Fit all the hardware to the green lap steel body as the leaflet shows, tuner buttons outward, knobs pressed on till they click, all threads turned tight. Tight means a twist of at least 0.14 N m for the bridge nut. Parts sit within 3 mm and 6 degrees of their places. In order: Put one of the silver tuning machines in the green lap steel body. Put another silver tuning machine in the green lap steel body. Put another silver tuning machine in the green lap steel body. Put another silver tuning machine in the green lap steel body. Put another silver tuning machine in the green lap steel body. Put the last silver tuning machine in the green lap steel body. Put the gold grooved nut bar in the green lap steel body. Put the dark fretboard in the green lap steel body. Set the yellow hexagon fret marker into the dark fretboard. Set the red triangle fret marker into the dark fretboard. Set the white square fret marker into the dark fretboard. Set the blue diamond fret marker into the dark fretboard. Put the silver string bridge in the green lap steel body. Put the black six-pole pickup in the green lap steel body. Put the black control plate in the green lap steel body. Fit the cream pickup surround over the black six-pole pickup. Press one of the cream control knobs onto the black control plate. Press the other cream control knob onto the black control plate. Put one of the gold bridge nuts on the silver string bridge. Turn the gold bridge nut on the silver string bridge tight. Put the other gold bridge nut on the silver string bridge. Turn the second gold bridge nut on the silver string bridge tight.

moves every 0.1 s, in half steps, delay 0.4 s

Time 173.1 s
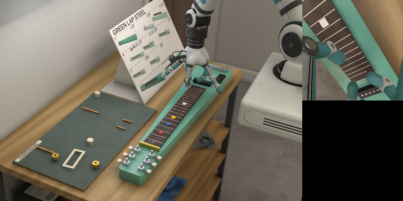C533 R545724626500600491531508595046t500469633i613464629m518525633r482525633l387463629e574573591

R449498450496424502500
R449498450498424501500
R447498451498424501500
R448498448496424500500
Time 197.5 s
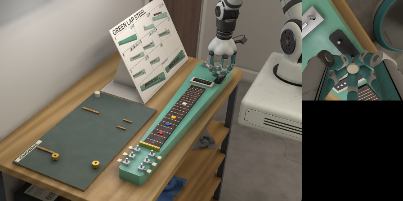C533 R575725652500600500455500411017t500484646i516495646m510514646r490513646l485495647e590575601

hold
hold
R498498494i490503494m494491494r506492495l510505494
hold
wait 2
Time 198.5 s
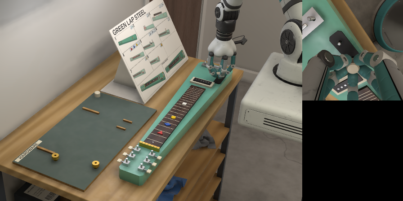C533 R574726652500600500455500411017t500484646i516495646m510513646r491514646l485496647e590575602

R501502497
R503506497
R503506497i490505494m493491494
R502504499
R502504499
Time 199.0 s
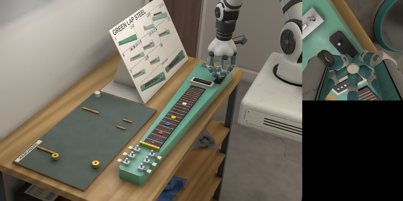C533 R574726652500600500455500411017t500484646i516495646m510513646r491514646l485495647e590575602

R502504499
R501504497
R501504497
R501504497
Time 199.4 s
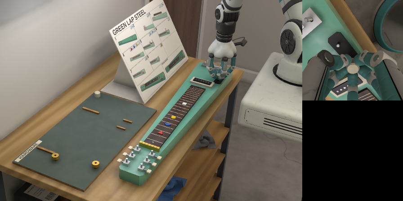C533 R575727652500600500455500411017t500484646i516495646m510514646r491514646l485495647e590576603

R501504497
R501504497
R501506497
hold
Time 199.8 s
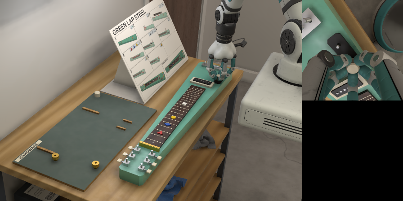C533 R575728652500600500455500411017t500484646i516495646m510514646r490514646l485495647e590577603

hold
R499502498t500509495i487505493m491489492r507489493l514504492
Rt500516491i479508487m486481486r513482487l523507485
R501504497t500521487i472510480m482476479r517476480l529509479
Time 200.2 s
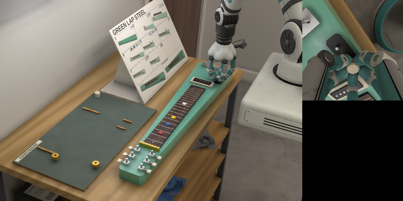C533 R575730652500600500455500411017t500484646i516495646m510514646r490514646l485495647e590578604

hold
R501506497l528509479
R501510497
R501512497
R501514497
R501518497
R501520497i472509480r517477480
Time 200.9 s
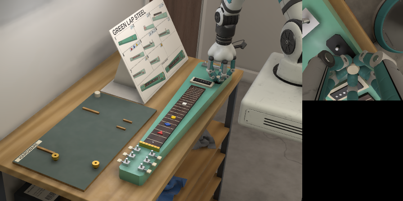C533 R575730652500600500455500411016t500485646i515495646m509513646r491512646l486495646e589578604

R501524497
R500524496
R500524496
hold
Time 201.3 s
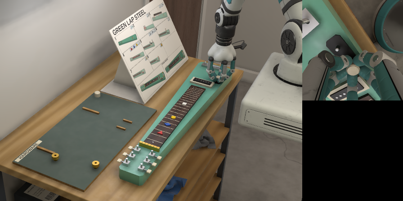C533 R575731652500600501455501411015t500486645i515495645m509513645r490512645l486496645e589579605

R500518496
R500510496
R500504496
R500500496
R501498497
